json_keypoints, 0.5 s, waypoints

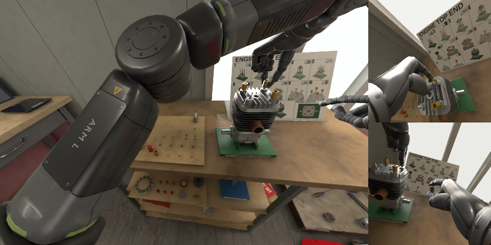R 528 -193 179, 29 49 -82, 92 9 38, 0, tips 33 78 94, 29 110 121, 5 40 64, -10 38 59, -22 37 55. L 609 -29 247, 0 1 -100, -84 -54 0, 3, tips 16 -33 124, 16 -56 126, 6 -45 63, -10 -43 55, -22 -42 51. Base. Head 25 30. Camera 167 35 410, 68 37 -64, 41 -91 -8
{"right": {"points": [492.8, -251.8, 277.7, 518.8, -194.3, 175.1, 537.2, -192.5, 182.7], "thumb": [32.6, 77.8, 94.4], "index": [29.2, 109.7, 121.1], "middle": [5.3, 39.8, 64.4], "ring": [-9.9, 38.0, 58.8], "little": [-21.9, 37.0, 55.0]}, "left": {"points": [608.7, -29.3, 367.4, 599.2, -34.9, 247.3, 618.4, -22.5, 247.4], "thumb": [15.6, -32.6, 124.2], "index": [15.9, -56.2, 126.1], "middle": [6.4, -44.7, 62.7], "ring": [-10.1, -43.3, 55.5], "little": [-21.9, -41.7, 50.8]}, "base": [0.0, 0.0, 0.000], "head": [0.435, 0.525]}

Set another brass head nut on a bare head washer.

{"right": {"points": [493.0, -251.3, 277.7, 519.1, -194.0, 175.0, 537.5, -192.2, 182.6], "thumb": [32.5, 78.4, 94.1], "index": [29.2, 109.5, 121.2], "middle": [5.4, 39.8, 64.3], "ring": [-9.9, 37.3, 58.8], "little": [-21.5, 37.2, 55.2]}, "left": {"points": [609.7, -28.8, 366.3, 599.6, -30.6, 246.3, 619.9, -27.3, 246.3], "thumb": [17.5, -46.8, 120.2], "index": [18.6, -41.3, 120.2], "middle": [6.4, -44.7, 62.6], "ring": [-10.3, -43.6, 55.2], "little": [-21.3, -41.0, 51.0]}, "base": [0.0, -0.1, 0.000]}
